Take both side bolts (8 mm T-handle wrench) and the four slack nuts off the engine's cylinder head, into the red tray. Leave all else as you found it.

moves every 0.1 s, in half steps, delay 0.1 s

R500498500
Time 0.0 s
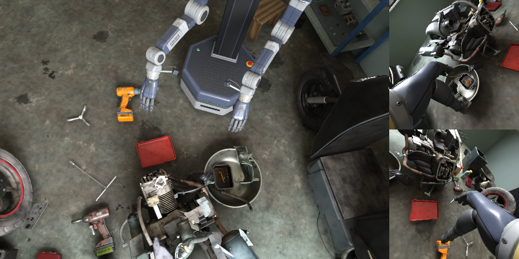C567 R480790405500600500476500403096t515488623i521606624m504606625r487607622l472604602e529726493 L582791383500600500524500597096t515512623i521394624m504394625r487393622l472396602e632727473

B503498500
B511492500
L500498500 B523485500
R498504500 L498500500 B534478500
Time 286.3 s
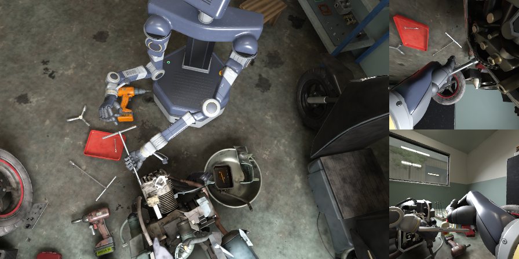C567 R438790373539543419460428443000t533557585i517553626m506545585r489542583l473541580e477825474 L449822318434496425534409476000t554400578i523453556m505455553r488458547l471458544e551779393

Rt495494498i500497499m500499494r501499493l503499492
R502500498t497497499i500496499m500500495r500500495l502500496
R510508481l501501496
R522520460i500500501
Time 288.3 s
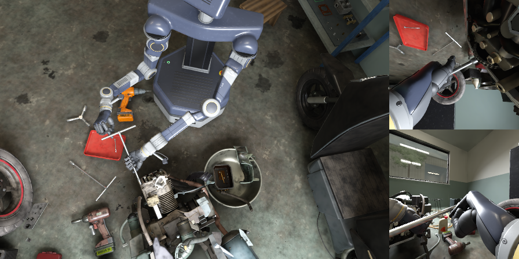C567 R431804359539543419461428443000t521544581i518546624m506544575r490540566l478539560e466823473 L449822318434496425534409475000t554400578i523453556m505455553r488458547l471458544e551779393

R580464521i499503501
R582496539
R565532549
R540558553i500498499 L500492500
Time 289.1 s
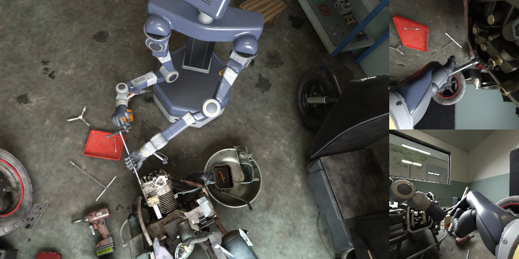C567 R446815372539543418460428443000t521544581i517550625m506544575r490540566l478539560e498824470 L449823318434495425534409476000t554400578i523453556m505455553r488458547l471458544e551780393

R419500465i500497499
R431466452i500497499
R461436449i500499500
R497418455i500499500
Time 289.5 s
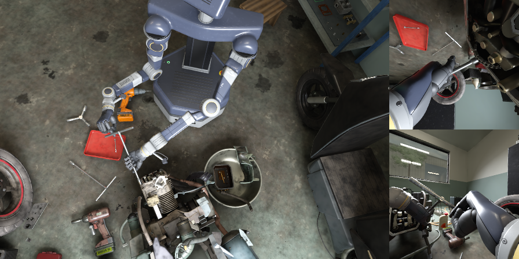C567 R430814363539543419461428443000t521544581i518545623m506544575r490540566l478539560e474824473 L448822318434496425534409476000t554400578i523453556m505455553r488458547l471458544e551779393

R535418474
R563430495i499502501 L502498504
R580460519i499503501
R584490537
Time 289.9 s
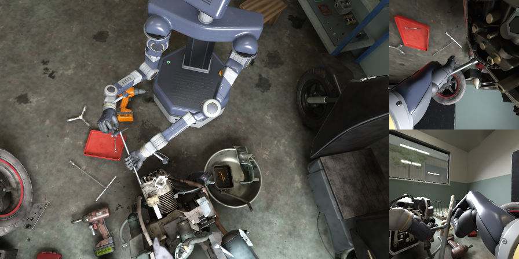C567 R438798359539543419461428443000t521544580i517546624m506544575r490540566l478539560e468823472 L449822318434496425534409475000t554400578i523453556m505455553r488458547l471458544e552779392

R569526550i500502500
R546554553
R524546537
R510520515i500501500
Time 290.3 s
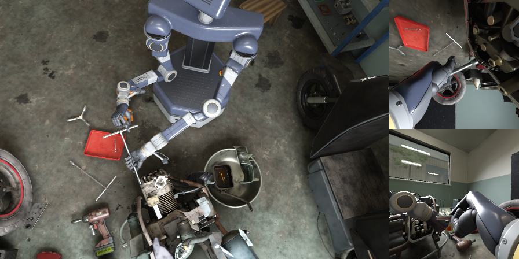C567 R451805369538543418460428443000t521544580i517547624m506544575r490540566l478539560e495824471 L449823319434495425534409476000t554400578i523453556m505455553r488458547l471458544e552780393

hold
Ri499502501
hold
R500498500i499502501
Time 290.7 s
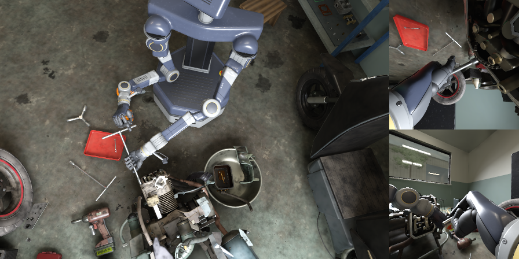C567 R452806370539543419460428443000t521544581i517548624m506544575r490540566l478539560e499823471 L449822318434495425534409476000t554400578i523453556m505455553r488458547l471458544e551779393

R492510503
R474544513i500499500
R452564515
R430554498
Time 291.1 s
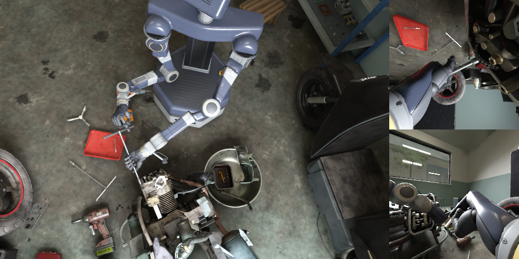C567 R448813372539543419460428443000t521544581i517548625m506544575r490540566l478539560e499824471 L448822318434495425534409476000t554400578i523453556m505455553r488458547l471458544e551779393

R418524477
R422488457
R443456449
R475428453i500501500
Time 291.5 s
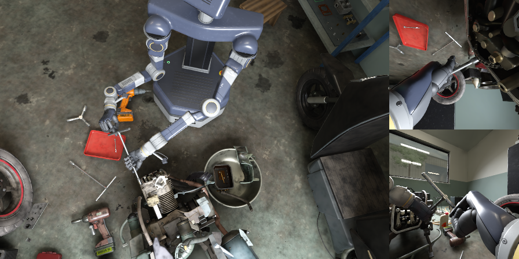C567 R431815365539543419461428443000t521544581i517547624m506544575r490540566l478539560e478825473 L448822318434495425534409476000t554400578i523453556m505455553r488458547l471458544e551779393

R510416463 L504498504
R544420481i500503501
R568440503i499504502
R584472525i499504501
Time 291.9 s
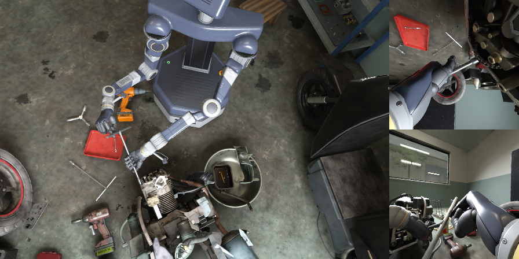C567 R435799359539543419461428443000t521544581i517548624m506544575r490540566l478539560e467823472 L449822318434496425534409475000t554400578i523453556m505455553r488458547l471458544e551779393

R580506543i499500500
R563540551i500498499
R533564550
R496578540
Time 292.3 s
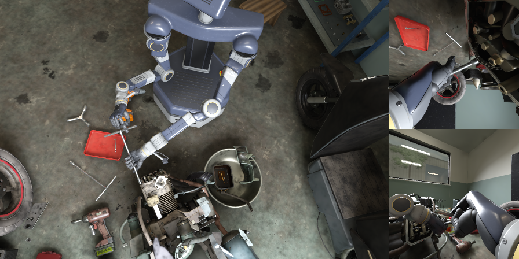C567 R450803368538543418460428443000t521544581i517551625m506544575r490540566l478539560e491825472 L449822319434496425534409475000t554400578i523453556m505455553r488458547l471458544e552780393

R461576524
R432558501i500497499
R418528479i500497499
R420492461i500497499
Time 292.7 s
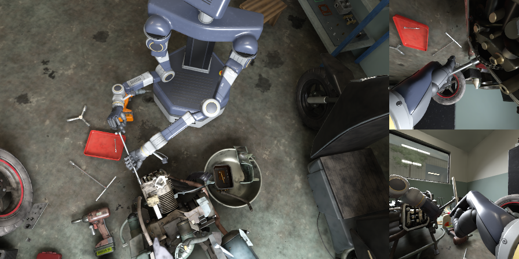C567 R440818371539543418460428443000t521544581i517548624m506544575r490540566l478539560e493825471 L448822318434495425534409476000t554400578i523453556m505455553r488458547l471458544e551779393

R439458451i500499500
R469432450i500499500e409488500
R504418460
R541420478i499503501
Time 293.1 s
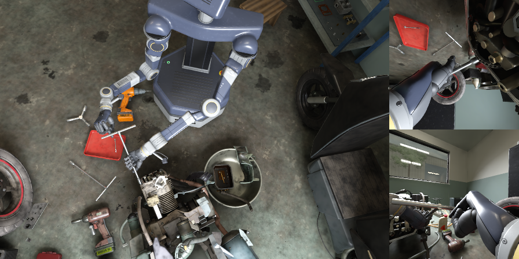C567 R429808361539543419461428443000t521544580i518544623m506544575r490540566l478539560e469824472 L448822318434496425534409475000t554400578i523453556m505455553r488458547l471458544e551779393

R568436499 L502498504
R584466523i499503501
R580500541i499503501
R563536551
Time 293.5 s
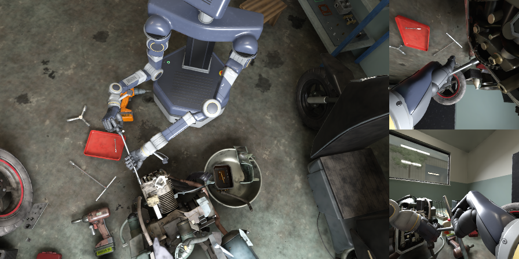C567 R444798362539543419460428443000t521544581i517548625m506544575r490540566l478539560e475825473 L449822319434496425534409475000t554400578i523453556m505455553r488458547l471458544e552779392

R537562550
R502578540
R467578527i501497499
R435560505i501496498
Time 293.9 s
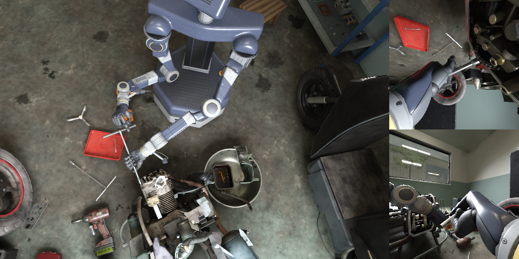C567 R448812372539543418460428443000t521544581i517551626m506544575r490540566l478539560e499824471 L448823319434495425534409476000t554400578i523453556m505455553r488458547l471458544e551780393

R420532481
R420498461i499501500
R435464453i499504501e378492511
R463434452i499500500
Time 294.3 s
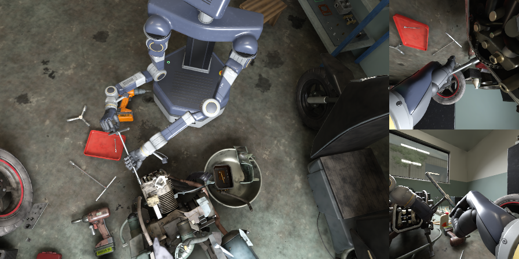C567 R432816366539543419461428443000t521544581i518546623m506544575r490540566l478539560e480825473 L448822318434495425534409476000t554400578i523453556m505455553r488458547l471458544e551779393

R488430460i499503501
R502456478i500497499
Ri499500500
Ri500497499
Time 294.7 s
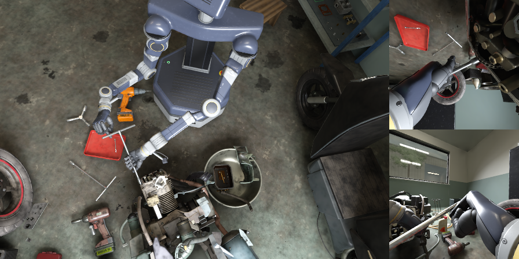C567 R429805359539543419460428443000t521544581i518546623m506544575r490540566l478539560e465823473 L448822319434496425534409475000t554400578i523453556m505455553r488458547l471458544e551779393

Ri500501501
hold
R502496500i500499500
R524474499i500499500
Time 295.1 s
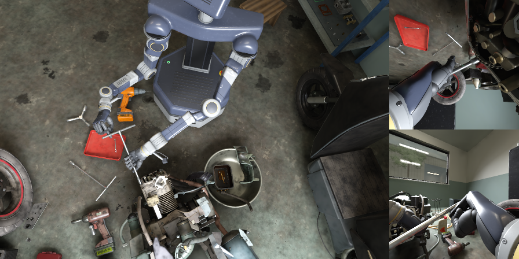C567 R429805360539543419460428443000t521544581i517547624m506544575r490540566l478539560e465823473 L448822319434496425534409475000t554400578i523453556m505455553r488458547l471458544e551779393

R553446498i500501500
R575450510
R585476529
R576514545 L500496502
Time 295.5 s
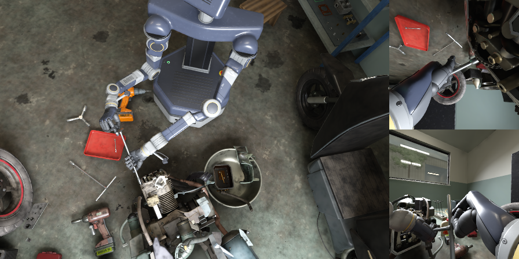C567 R441798361539543419460428443000t521544580i518546624m506544575r490540566l478539560e471824473 L449822319434496425534409475000t554400578i523453556m505455553r488458547l471458544e552779392

R557546552i499502501
R523568549i499503501
R490580537
R454574517 L500492500
